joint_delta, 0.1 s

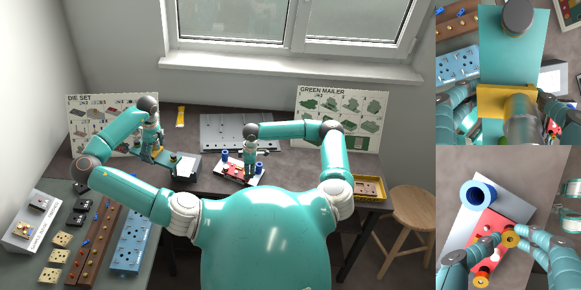R joints 107 46 -80 103 88 -82 -100, 469 -45 815, -1 1 -100, -100 0 1, 17, tips 0 -17 145, 12 16 146, -12 19 146. L joints 105 94 -61 110 -73 98 11, 455 334 989, 0 -1 -100, 84 -54 0, 65, tips 0 41 145, 12 -41 146, -12 -41 146. Torso joints 395. Base. Camera -543 214 1979, 71 -9 -69, -12 -99 1

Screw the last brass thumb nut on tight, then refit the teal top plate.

R497501501503496497772485t500516493i500491497m500484494 L503499502499502504501485t500454482i500540489m500541487 T501 B500500500
